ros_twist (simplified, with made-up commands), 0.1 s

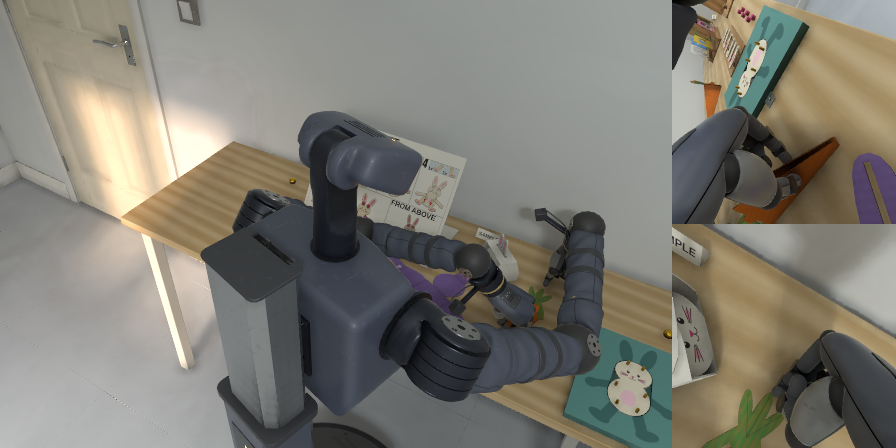R 645 -146 21, -39 6 -92, 91 18 -38, 0, tips 21 44 80, 17 48 125, 6 44 74, -10 40 66, -23 39 60. L 444 -169 29, 33 5 -94, -14 99 0, 4, tips 15 -33 125, 15 -61 126, 6 -43 73, -10 -41 65, -21 -40 59. Base. Camera -394 -475 987, 53 56 -63, 73 -68 0

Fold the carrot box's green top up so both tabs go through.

right_twist: {linear: {x: -0.009, y: -0.002, z: -0.028}, angular: {x: 0.00, y: 0.00, z: 0.00}}
right_gripper: {position: 0.000}
right_thumb: {thumb_x: 0.000, thumb_y: 0.000, thumb_z: 0.000}
right_index: {index_x: 0.000, index_y: 0.000, index_z: 0.000}
right_middle: {middle_x: 0.000, middle_y: 0.000, middle_z: 0.000}
right_ring: {ring_x: 0.000, ring_y: 0.000, ring_z: 0.000}
right_little: {little_x: 0.000, little_y: 0.000, little_z: 0.000}
left_twist: {linear: {x: 0.000, y: 0.000, z: 0.000}, angular: {x: 0.00, y: 0.00, z: 0.00}}
left_gripper: {position: 0.002}
left_thumb: {thumb_x: 0.000, thumb_y: 0.000, thumb_z: 0.000}
left_index: {index_x: 0.000, index_y: 0.000, index_z: 0.000}
left_middle: {middle_x: 0.000, middle_y: 0.000, middle_z: 0.000}
left_ring: {ring_x: 0.000, ring_y: 0.000, ring_z: 0.000}
left_little: {little_x: 0.000, little_y: 0.000, little_z: 0.000}
cmd_vel: {linear: {x: 0.000, y: 0.000}, angular: {z: 0.00}}
